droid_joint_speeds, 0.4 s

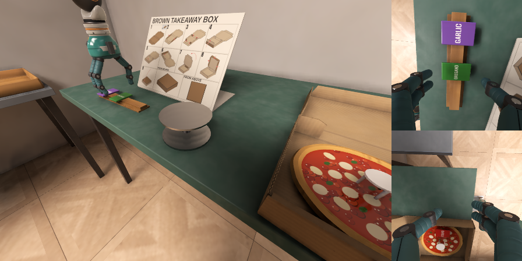R joints 94 109 -88 125 101 -76 -144, 338 -401 175, 1 0 -100, -100 1 -1, 54, tips 0 -36 145, 12 35 146, -12 35 146. L joints 102 86 -123 78 -62 56 -2, 456 538 66, 1 0 -100, 100 -3 1, 90, tips 0 55 146, 12 -53 147, -12 -53 147. Torso joints 470. Base. Head 31 38. Camera 182 44 233, 68 41 -61, 51 -86 0

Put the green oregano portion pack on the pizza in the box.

[0.00, 0.00, 0.00, 0.00, 0.00, 0.00, 0.00, 0.57, 0.000, 0.000, 0.000, 0.000, 0.000, 0.000, 0.000, 0.000, 0.000, -0.21, -0.11, 0.03, -0.09, 0.05, -0.17, -0.04, 0.28, 0.000, 0.000, 0.000, 0.000, 0.000, 0.000, 0.000, 0.000, 0.000, 0.000, 0.000, 0.000, 0.000, 0.00, 0.00]
